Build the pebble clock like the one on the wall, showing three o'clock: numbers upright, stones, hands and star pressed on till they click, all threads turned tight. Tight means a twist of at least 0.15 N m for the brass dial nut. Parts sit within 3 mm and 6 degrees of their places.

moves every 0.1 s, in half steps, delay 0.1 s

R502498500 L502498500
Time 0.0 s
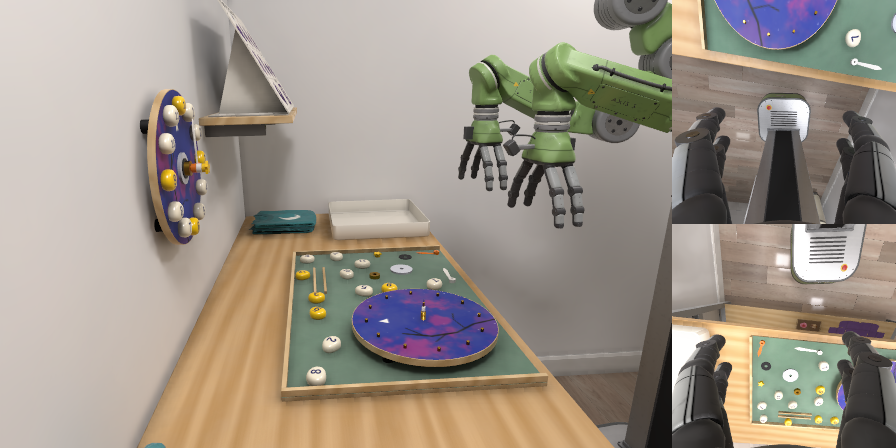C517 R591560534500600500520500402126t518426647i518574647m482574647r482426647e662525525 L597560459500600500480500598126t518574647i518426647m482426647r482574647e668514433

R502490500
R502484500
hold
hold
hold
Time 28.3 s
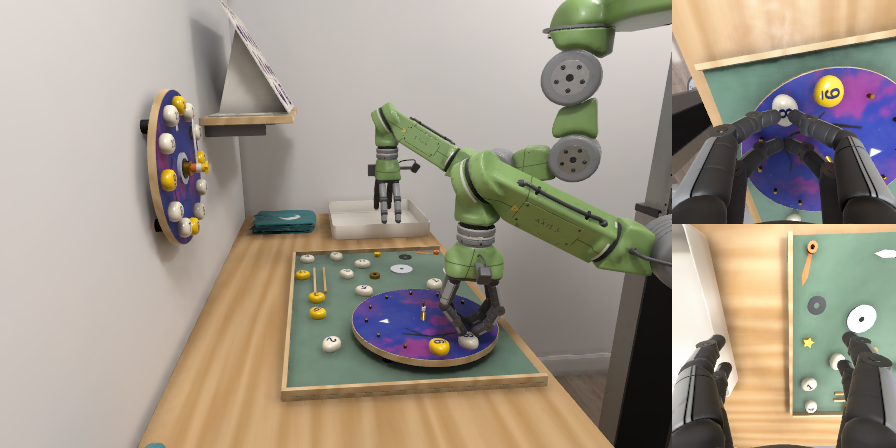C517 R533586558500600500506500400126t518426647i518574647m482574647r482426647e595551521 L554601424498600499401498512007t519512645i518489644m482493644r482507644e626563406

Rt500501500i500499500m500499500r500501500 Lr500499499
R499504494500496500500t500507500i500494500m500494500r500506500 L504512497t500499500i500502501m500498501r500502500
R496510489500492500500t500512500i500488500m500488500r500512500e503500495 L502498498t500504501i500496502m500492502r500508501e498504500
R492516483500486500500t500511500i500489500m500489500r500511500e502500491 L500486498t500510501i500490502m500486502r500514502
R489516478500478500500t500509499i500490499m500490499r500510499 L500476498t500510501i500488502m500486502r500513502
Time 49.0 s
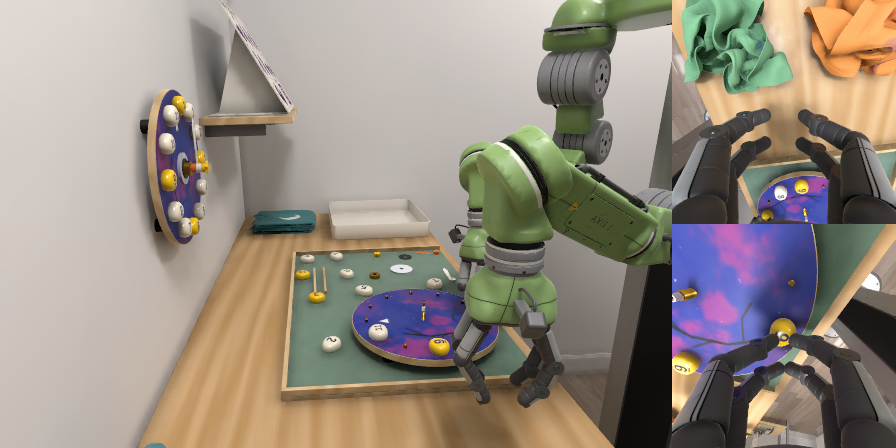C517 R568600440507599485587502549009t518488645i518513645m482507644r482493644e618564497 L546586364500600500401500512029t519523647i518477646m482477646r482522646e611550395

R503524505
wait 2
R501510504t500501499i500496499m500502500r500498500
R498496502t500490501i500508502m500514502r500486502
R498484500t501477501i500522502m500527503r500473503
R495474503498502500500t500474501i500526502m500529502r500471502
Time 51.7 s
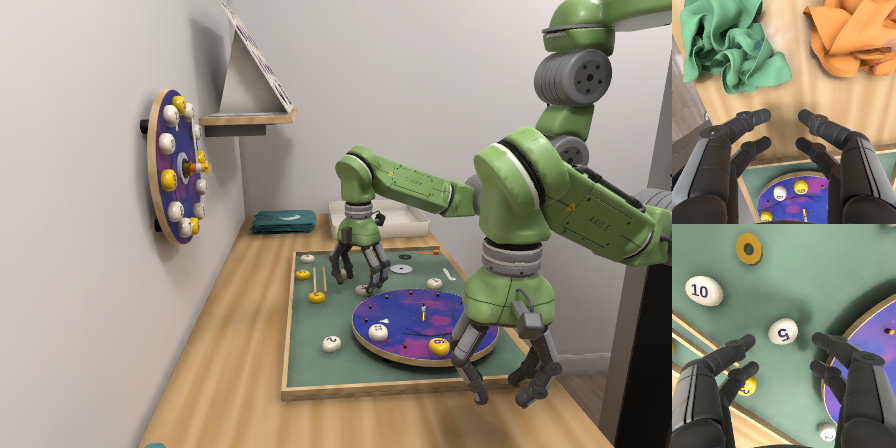C517 R510605482500600500578500437062t518461646i518539647m482539647r482461647e584562495 L546587364500600500401500512029t519523647i518477646m482477646r482522646e612549395

R504540497500486500500t500512500i500488500m500488500r500512500
R502532500t500512500i500488500m500488500r500512500
R502514500498496502500t500512500i500487500m500488500r500512500
Rt500511500i500488500m500488500r500512500
R504502501500500500500t500502499i500495498m500497499r500503499
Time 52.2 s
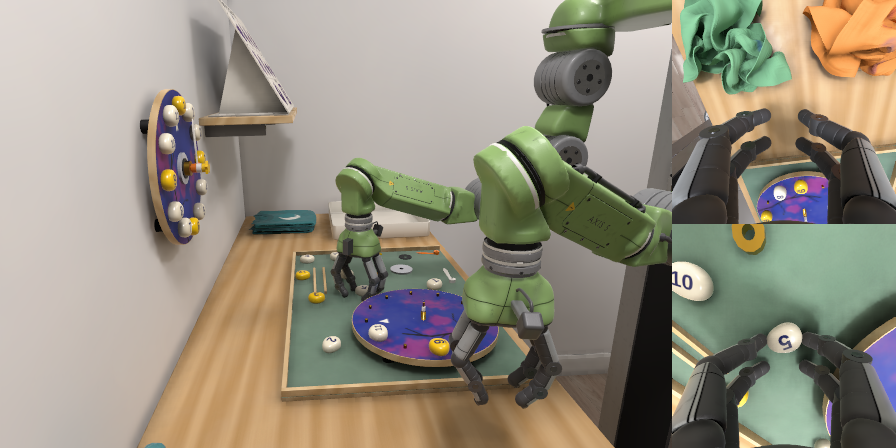C517 R510611482500600500582500443036t518475647i518527647m482524647r482476647e585564495 L546586364500600500401500512029t519523647i518477646m482477646r482522646e612549395

Rt500504498i500492497m500497498r500503498
Rt500504497
Rt500510497i500487497m500494498r500506498
Rt500510498
hold
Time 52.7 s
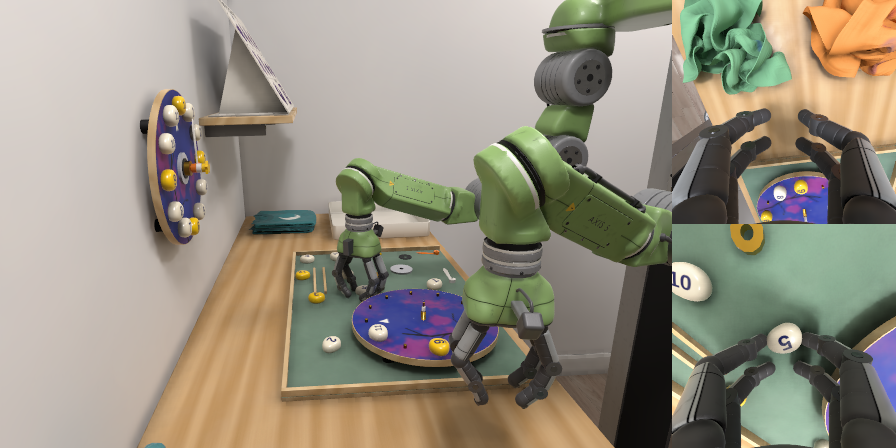C517 R511612482500600500582500443035t518476646i518526647m482516644r482484644e585564495 L546587364500600500401500512029t519523647i518477646m482477646r482522646e612549395

hold
R513474495500510500500
R532450485500524500500
R561442467500548502500
R588450453500572500500
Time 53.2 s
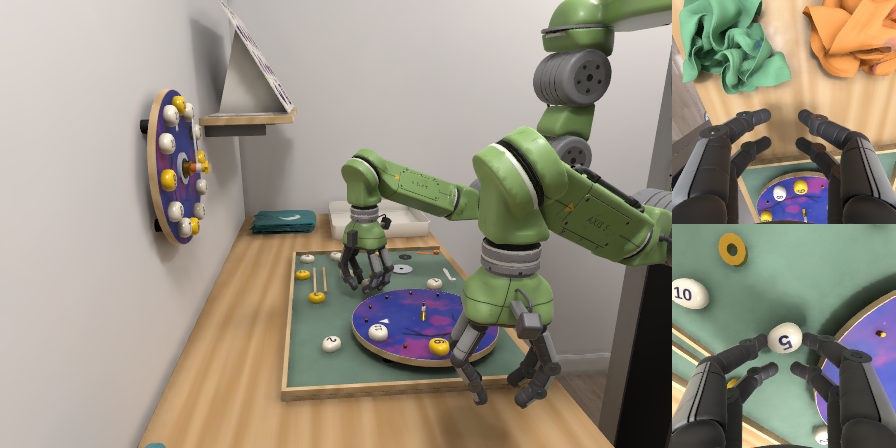C517 R515605479500600500574500433035t518476647i518526647m482515644r482485644e587564495 L546587364500600500401500512029t519523647i518477646m482477646r482522646e612549395

R604460448500582498500
R609468445500586498500
R609476445500588498500
R610482449500586498500
R599494455498574498500
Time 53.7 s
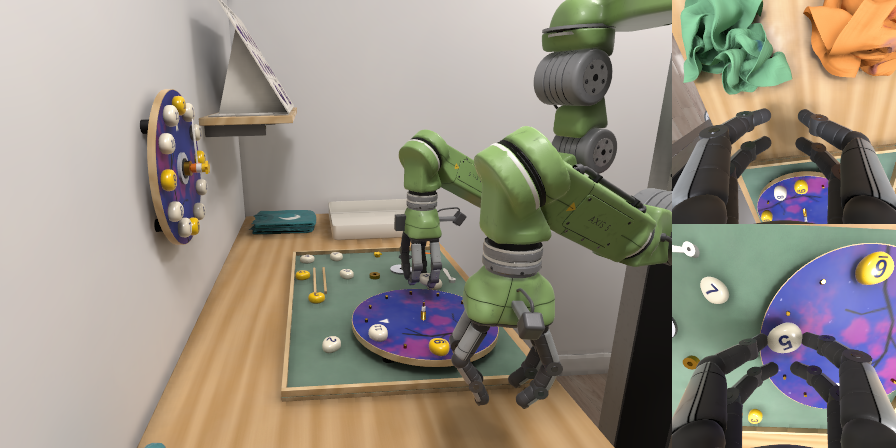C517 R543596465499600501505501400035t518476647i518526647m482515644r482485644e607562495 L546587364500600500401500512029t519523647i518477646m482477646r482522646e612549395

R581506465498560498500
R545514481500536498500
R515518495
R502514500
R502510500
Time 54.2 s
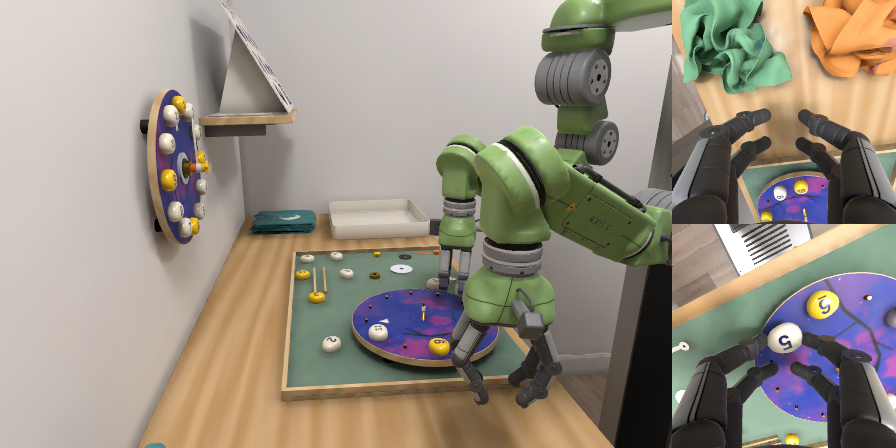C517 R557599458500600501469500405035t518476647i518526647m482515644r482485644e617564497 L546587364500600500401500512029t519523647i518477646m482477646r482522646e611549395

hold
hold
R502498502
hold
hold
hold
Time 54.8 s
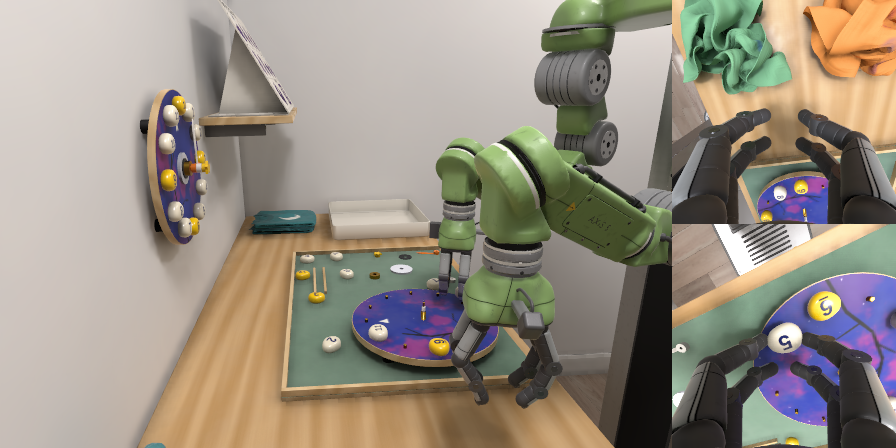C517 R557600458500600500469500405035t518476647i518526647m482515644r482485644e617565497 L546587364500600500401500512029t519523647i518477646m482477646r482522646e612549395

hold
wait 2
R500508500500502500500
R500516500
R502516502
R502512502e505506503
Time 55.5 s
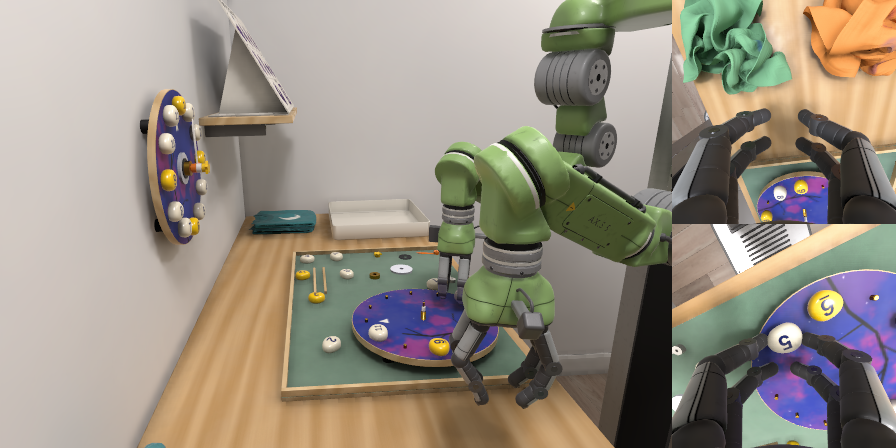C517 R557602458500600500468500405035t518476647i518526647m482515644r482485644e617566497 L546587364500600500401500512029t519523647i518477646m482477646r482522646e612549395

R502508502e503500504
R502504502e502502502
Re500504500
hold
Rt500507498i500490498
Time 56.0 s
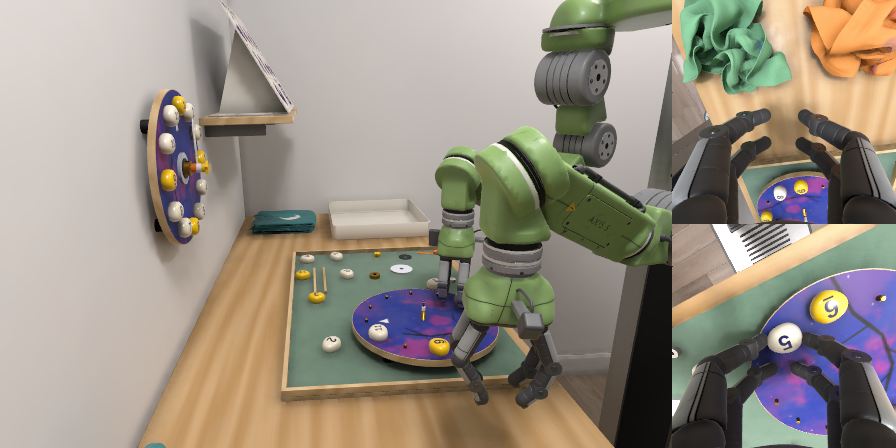C517 R557604458500600500468500405034t518476647i518526647m482515644r482485644e618567498 L546587364500600500401500512029t519523647i518477646m482477646r482522646e612549395

R502500502t500502499i500497499
R502502502t500499500i500501500m500501500r500499500e502498502
Rt500499500i500501500m500502500r500498500e502494502
R502498502t500498500i500502500m500503500r500497500
R502490500t500498500i500502500m500503500r500497500
R502484500t500495500i500505500m500508501r500492501
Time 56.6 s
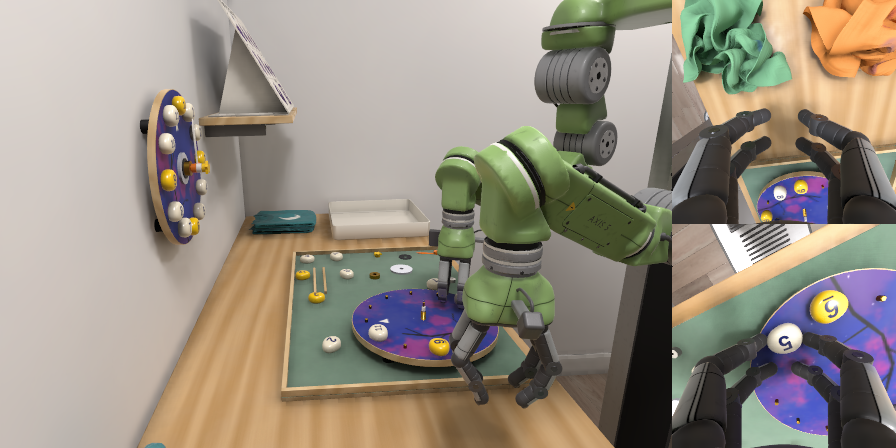C517 R557604458500600500468500405039t518474647i518528647m482516644r482484644e618566498 L546587364500600500401500512029t519523647i518477646m482477646r482522646e612549395

R502488502i500504500m500511502r500489502
Rt500498500i500501500m500510502r500490502
R500498502m500507502r500493502
Rm500504501r500496501
Rt500504500i500496500m500498501r500502501
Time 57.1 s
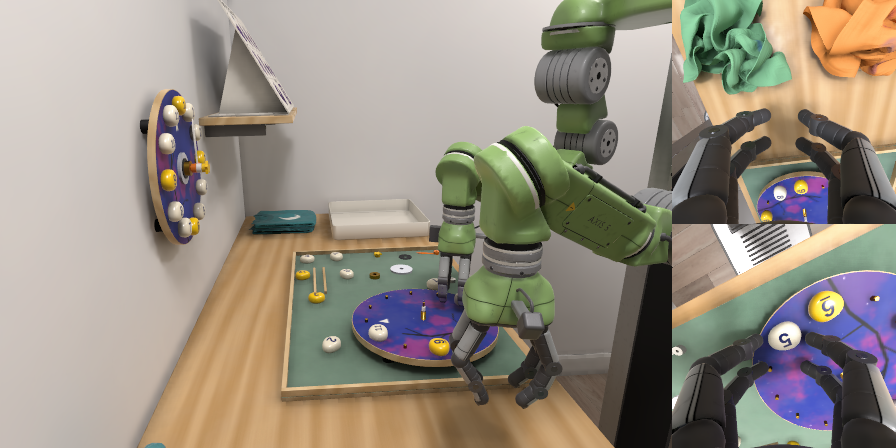C517 R557601458500600500468500405046t518469647i518532647m482529646r482471646e618565498 L546587364500600500401500512029t519523647i518477646m482477646r482522646e612549395

R502492500t500509499i500491499m500491500r500509500
R502486498t500513500i500487500m500488500r500512500
R502490500t500513500i500487500m500487500r500513500
Rt500505500i500489500m500495500r500505500
Rt500504500i500494500m500495500r500505500
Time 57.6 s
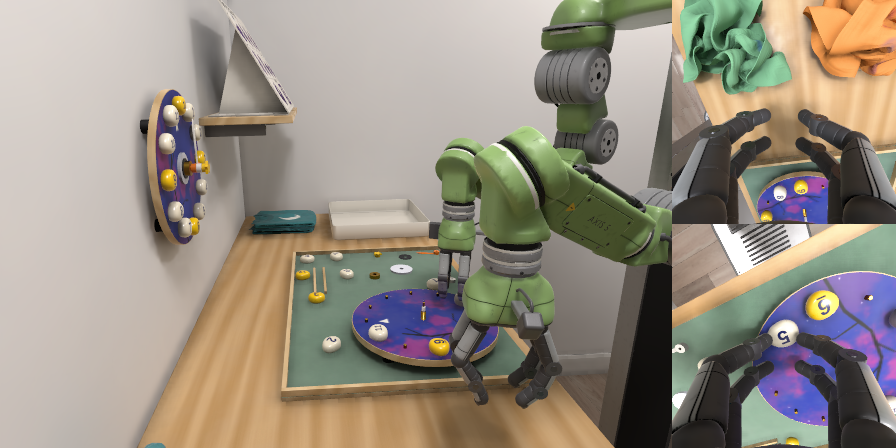C517 R557600458500600500468500405018t518484647i518518647m482517647r482483647e617563497 L546587364500600500401500512029t519523647i518477646m482477646r482522646e612549395

R502502502t500505499i500494498m500494498r500506498
R502506502t500507498i500492497m500491497r500509497
R503512504t500501500i500499500m500499500r500501500
R505520505i500499500
R505524505i500498500
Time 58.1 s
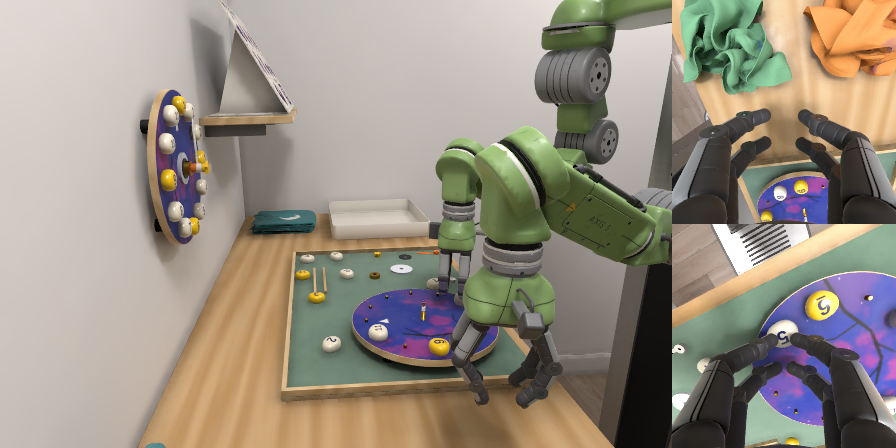C517 R557600458500600500468500405012t518487646i518515646m482510645r482490645e617564497 L546586364500600500401500512029t519523647i518477646m482477646r482522646e612549395

R507528505t500499501
R507530507i500497500
Rt501499501m500501500r500499500
R507526505t500502499i500494498m500494498r500506498
R507524505t500504499i500491498m500491497r500509497
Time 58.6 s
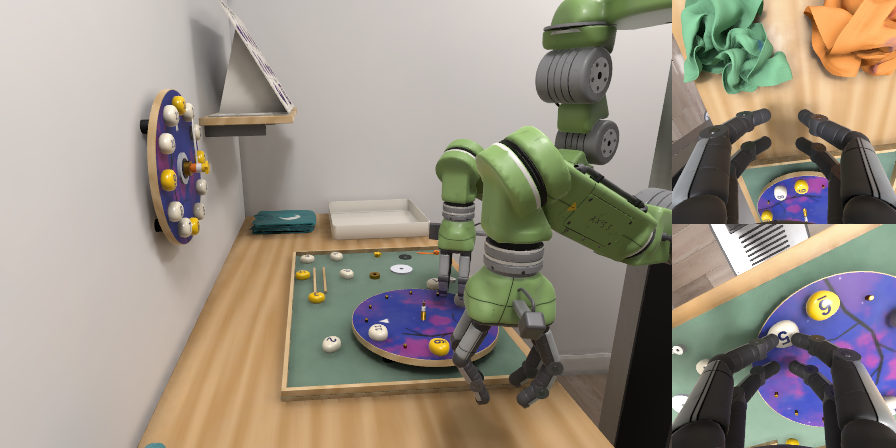C517 R557600458500600499468499405012t518487646i518516646m482513646r482487646e617564498 L546587364500600500401500512029t519523647i518477646m482477646r482522646e612549395

R505522505m500492497r500508497
hold
Rm500498499r500502499
hold
hold
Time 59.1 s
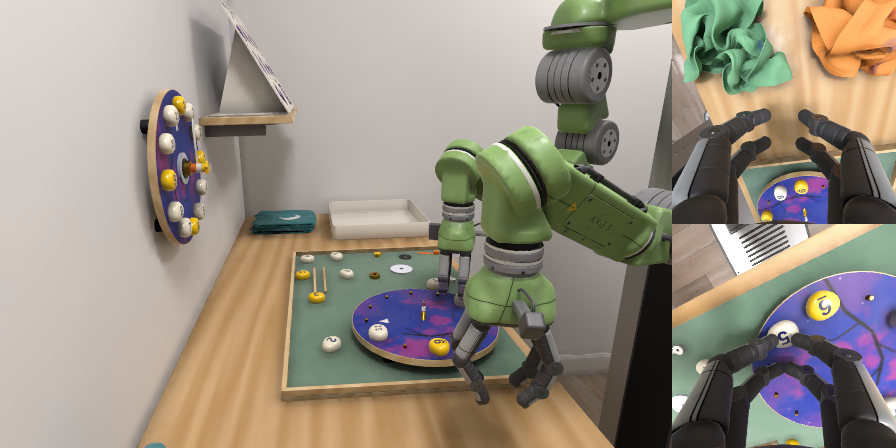C517 R557600458500600499468499405012t518487645i518516646m482507644r482493644e617564498 L546586364500600500401500512029t519523647i518477646m482477646r482522646e612549395

R502510502t500501500i500494499m500501500r500499500
R502498502t500491501i500506500m500513502r500487502
R502486502t500479501i500519501m500527502r500473502
R497476505500504502500t500476501i500523501m500529502r500471502
R479480527501524504500
R458492554501546504500
